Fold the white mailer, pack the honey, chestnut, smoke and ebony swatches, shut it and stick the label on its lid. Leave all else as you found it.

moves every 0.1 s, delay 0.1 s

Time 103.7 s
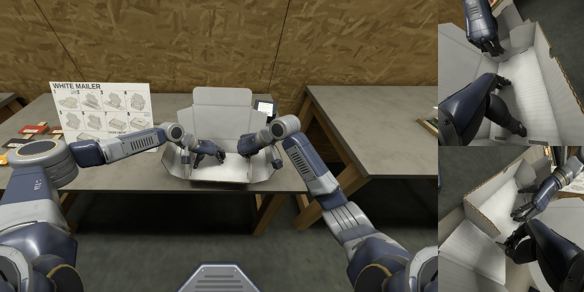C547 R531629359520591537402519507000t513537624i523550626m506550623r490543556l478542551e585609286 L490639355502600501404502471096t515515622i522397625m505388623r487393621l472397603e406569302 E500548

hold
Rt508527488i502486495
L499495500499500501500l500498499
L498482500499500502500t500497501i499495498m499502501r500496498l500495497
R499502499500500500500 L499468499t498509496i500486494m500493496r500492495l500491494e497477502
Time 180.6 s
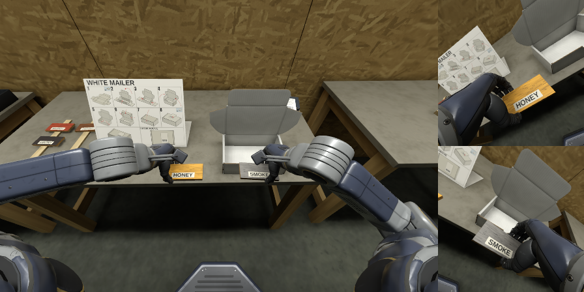C548 R537603322490599500499500600052t516514624i521580625m504581625r488581622l473577609e604594279 L464603321510600500501500400052t515489624i521422625m504422625r487422622l472425609e379554276 E500548

B492455499
B493459499
B494463499
B495468499
B495473499
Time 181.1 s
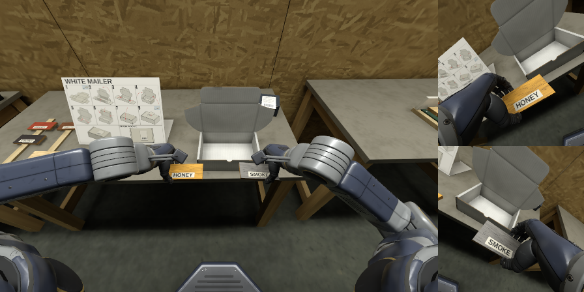C548 R537603322489599500499500600052t516514624i521580625m504581625r488581622l473577609e605594279 L464603321510600500501500400052t515489624i521422625m504422625r487422622l472425609e380554276 E500548

B496477499
B497482499
B498487500
B498492500
B499496500
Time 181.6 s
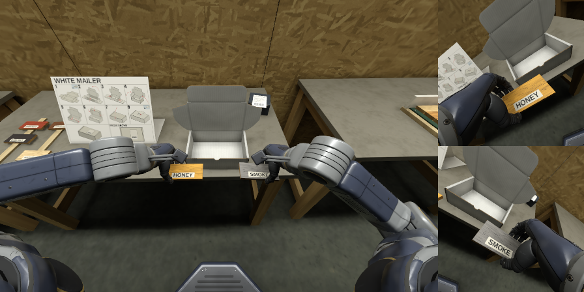C548 R537603322489599500499500600052t516514624i521580625m504581625r488581622l473577609e606594279 L464603321510600500501500400052t515489624i521422625m504422625r487422622l472425609e381554276 E500548

hold
hold
hold
hold
hold
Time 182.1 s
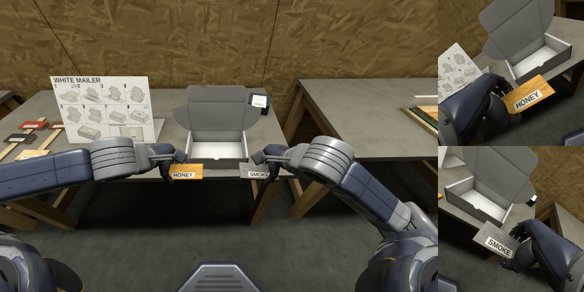C548 R537603322490599500499500600052t516514624i521580625m504581625r488581622l473577609e607594278 L464603321510599500501500400052t515489624i521422625m504422625r487422622l472425609e383554276 E500548

R487501516500500499500 L491500515
R473502534500500498500 L481501531
R468503542500500497500 L476502537e494502489
R468503541500500497500 L476502537e496500493
R469502540501500498500e473484532 L478501536e499503497
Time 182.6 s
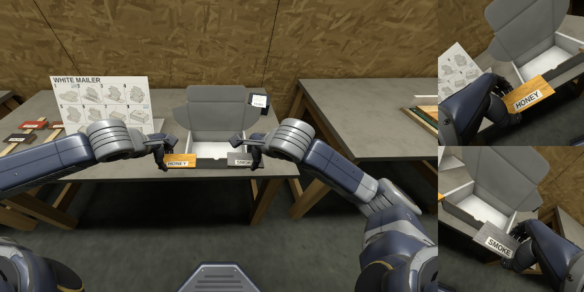C548 R526604336493600499499501600052t516514624i521580625m504581625r488581622l473577609e599590291 L456603334510599499501499400052t515489624i521422625m504422625r487422622l472425609e381555272 E500548

R470501539501500498500e472484528 L479501535e500504501
R470502539501500497500e469485526 L479501535e502504503
R470504540e468486523 L479501535e503504506
R472508538501500498500 L479501536e503503507
R476515533501500498500 L480501533e505503510
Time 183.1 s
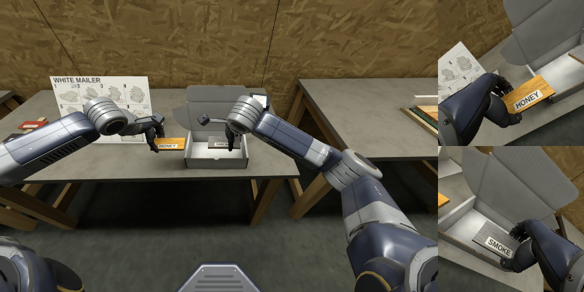C548 R509607358498600499499501600052t516514624i521580625m504581625r488581622l473577609e583582307 L444605355510599499501499400052t515489624i521422625m504422625r487422622l472425609e381557273 E500548

R486527522 L488500519501500500500e503502506
R495537511
R500539504
R502538501 L502499498
R502532501501501500500
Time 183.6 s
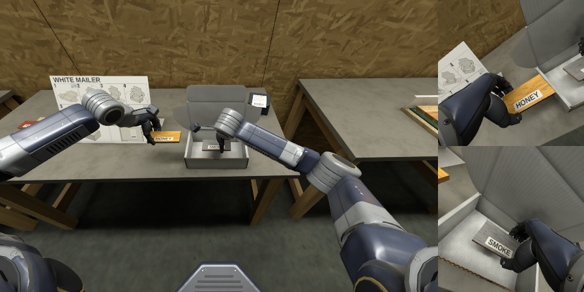C548 R503624367500600499499501600052t516514624i521580625m504581625r488581622l473577609e574586308 L439605362510599500501500400052t515489624i521422625m504422625r487422622l472425609e382557275 E500548

R501527501e499509495
R500521500
R501516499
R501508498
R501502499
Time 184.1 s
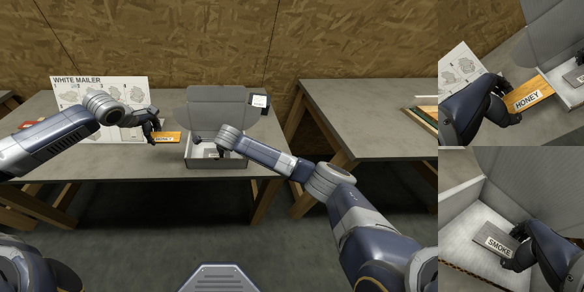C548 R503637367500600500499500600052t516514624i521580625m504581625r488581622l473577609e574592304 L439605362510599500501500400052t515489624i521422625m504422625r487422622l472425609e382558275 E500548

hold
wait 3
R502498499
hold
Lt502478497i501511498m499507498
hold
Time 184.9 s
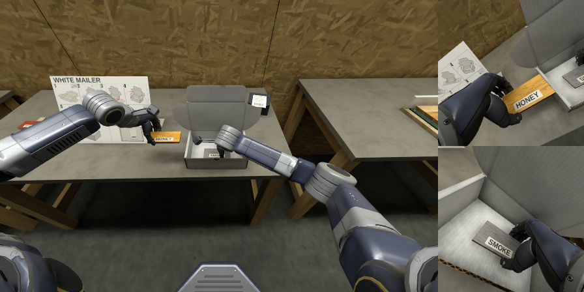C548 R503637367500600500500500600052t516514624i521580625m504581625r488581622l473577609e574592304 L439605362510599500501500400052t515489624i521422625m504422625r487422622l472425609e382558275 E500548

hold
Rt500511499i500494500m500497500r500499500
Rt499500500i500499500m500499500r500499500
Rt500499500i500502500m500502500r500502500l500502500
Rt500498500i500503500m500503500r500503500l500503500
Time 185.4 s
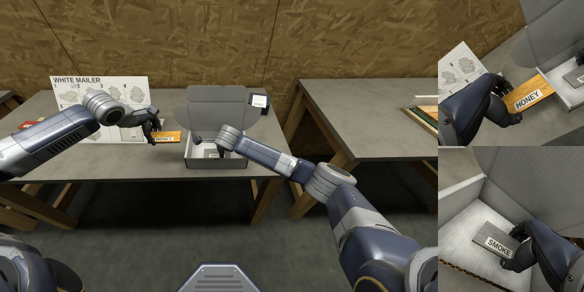C548 R503637367500600500500500600054t515512625i521581626m504581626r488581622l473577609e574592304 L439605362510599500501500400052t516489624i522422625m503422625r487423622l472425609e382558275 E500548

Rt500497500i500504500m500504500r500505500l500505500
Rt500492500i500507500m500507500r500507500l500510500
Rt500494500i500505500m500504500r500505500l501507500 Lt499478497
hold
Rl500503499
